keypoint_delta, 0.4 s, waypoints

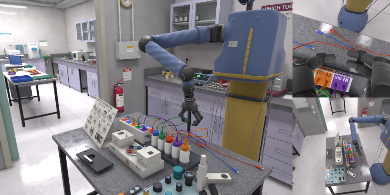R 297 540 1274, 14 97 18, 79 0 -61, 29, tips 0 -26 158, 15 25 160, -15 25 160. Base. Camera 690, 0 27 96, 100 1 0

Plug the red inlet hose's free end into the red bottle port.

R545537498461506444479506484t500500500i500500500m500500500 B500500501
